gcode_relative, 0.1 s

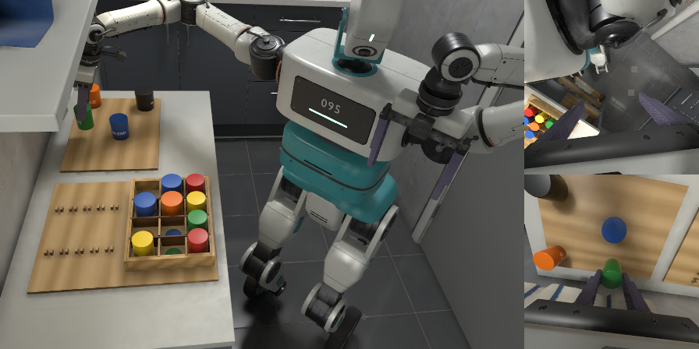R 337 -671 112, 16 -16 -97, 71 71 0, 46. L 217 214 333, 0 0 -100, 0 100 0, 128. Base. Camera 933 326 911, -62 -38 -68, -59 80 9

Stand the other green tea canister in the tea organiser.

T1 G91 G1 X-0.6 Y18.0 Z14.4 A0.1 B-0.1 C0.7 S35.0
